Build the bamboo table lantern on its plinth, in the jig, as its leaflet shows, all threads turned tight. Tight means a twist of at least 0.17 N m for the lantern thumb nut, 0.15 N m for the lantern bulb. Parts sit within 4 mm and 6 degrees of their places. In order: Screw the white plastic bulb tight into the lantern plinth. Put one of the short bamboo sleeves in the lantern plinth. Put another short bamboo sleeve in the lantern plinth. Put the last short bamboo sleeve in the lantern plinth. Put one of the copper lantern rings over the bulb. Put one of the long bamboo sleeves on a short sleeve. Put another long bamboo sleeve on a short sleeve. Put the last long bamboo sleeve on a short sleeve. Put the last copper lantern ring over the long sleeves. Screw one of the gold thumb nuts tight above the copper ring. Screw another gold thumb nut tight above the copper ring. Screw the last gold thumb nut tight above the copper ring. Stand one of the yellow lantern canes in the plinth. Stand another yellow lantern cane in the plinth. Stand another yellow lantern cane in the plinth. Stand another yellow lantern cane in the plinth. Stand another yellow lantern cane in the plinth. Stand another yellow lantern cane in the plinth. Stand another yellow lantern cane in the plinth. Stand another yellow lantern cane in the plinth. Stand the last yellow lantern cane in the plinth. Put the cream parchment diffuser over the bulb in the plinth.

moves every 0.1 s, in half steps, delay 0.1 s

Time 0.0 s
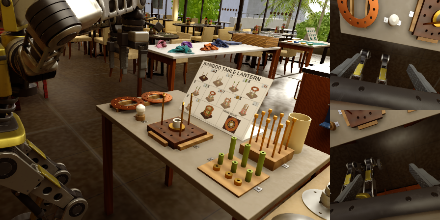C522 R476552451500600500559500419110e444511388 L452570525500600500560500420110e399530572

hold
R500494500 L500494500
R500480500e500482500 L500480500e500480500
R500464500e500464500 L500464500e500464500
R500454500e500454500 L500454500e500454500
R500456500e500456500 L500456500e500456500
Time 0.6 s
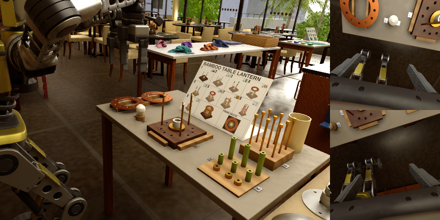C522 R476545451500600500559500419110e443505389 L452563525500600500560500420110e399524572

R500462500e500460498 L500462500e500460500
R500478500e502474498 L500478500e500476502
L500494500
hold
hold
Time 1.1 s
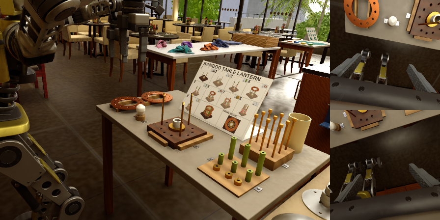C522 R476540451500600500559500419110e444499388 L452558525500600500560500420110e399518572

hold
hold
R500500500 B500500498
B500500492
B500500484
B500500475
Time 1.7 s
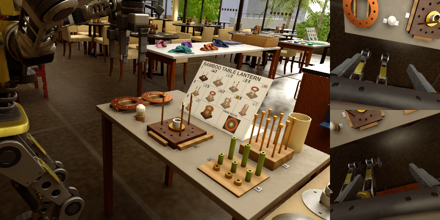C522 R476540449500600500558500419110e443499388 L453558524500600500558500419110e400518572

R500500498 B500500467
L500500498 B500500460
B500500453
B500500446
B500500439
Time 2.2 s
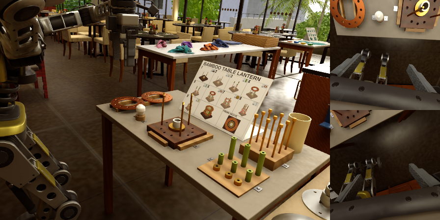C522 R469540431500600500544500410110e426499375 L459558508500600500544500410110e415518564

R498500498 B500500434
B500500429
B500500425
L500500498 B500500422
B500500419
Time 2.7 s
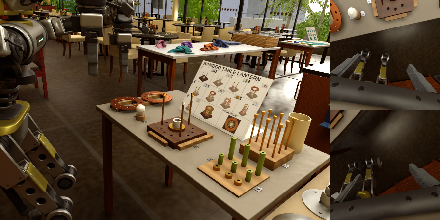C522 R455540407500600500521500402110e403500364 L464558485500600500522500402110e432518551

B500500417
B500500416
B500500416
B500500417
B500500418
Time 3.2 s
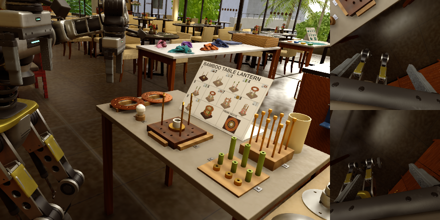C522 R428540382500600500490500401110e366500357 L461558453500600500490500400110e451518526

B500500420
B500500423
B500500428
B500500432
B500500437
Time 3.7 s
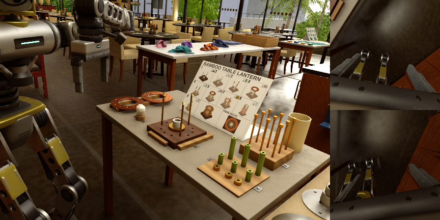C522 R398540367500600500462500407110e331500361 L449558426500600500463500407110e461518498

B500500443
L502500502 B500500450
R502500500 B500500457
B500500464
B500500472
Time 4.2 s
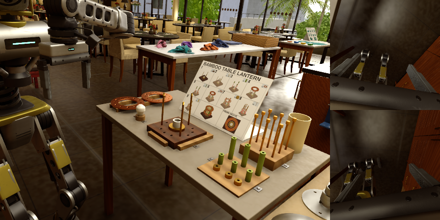C522 R375540362500600500444500417110e305500372 L437558410500600500444500417110e463518476

B500500480
R502500500 B500500488
L502500502 B502500495
B510500500
R502500500 B523500501
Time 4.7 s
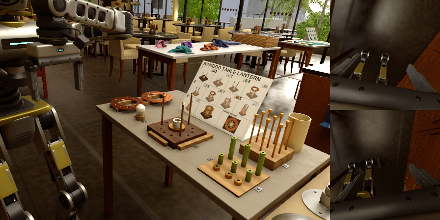C522 R371540362500600500441500420110e301499374 L435558407500600500441500419110e463518471

B537500500
B549500499
B557500500
B561500500
B561500500
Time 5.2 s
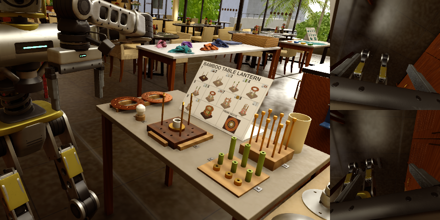C522 R393540346500600500441500419110e324499358 L457558391500600500441500419110e485518456

B557500499
B549500500
B538500500
B525500500
B511500500
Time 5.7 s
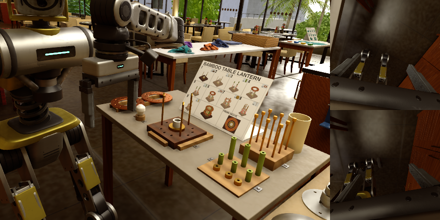C522 R412540332499600500441500419110e341499345 L476558377500600500441500419110e503518443

B503500504
B501500510
B504500518
B507500527
B510500535
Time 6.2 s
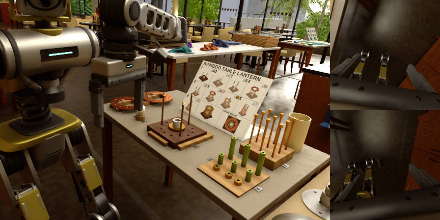C522 R418540331500600500444500417110e347499341 L480558378500600500444500417110e506518443

R502500500 B512500542
L502500500 B514501549
B515501555
B517501561
R502500500 B518501567
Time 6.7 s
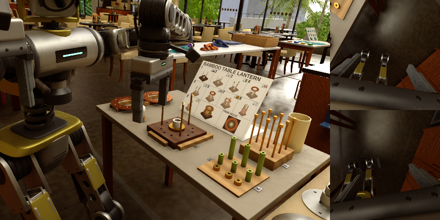C522 R448540332500600500462500408110e378499327 L499558391500600500462500408110e512518461

R502500500 B519501572
L502500502 B520501576
B521502579
B521502581
B522502583
